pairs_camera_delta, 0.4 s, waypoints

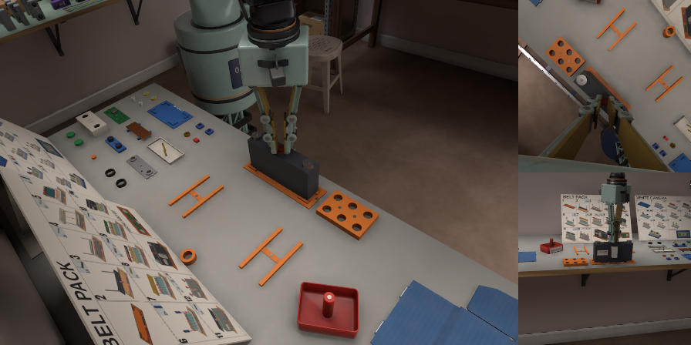R 48 -69 745, 9 70 71, -99 -2 15, 16. Base. Camera 606, -9 -70 -71

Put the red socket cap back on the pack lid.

position x=+0 y=-1 z=-1 grip=+20 | base forward=+0 left=+0 turn_left=+0.0
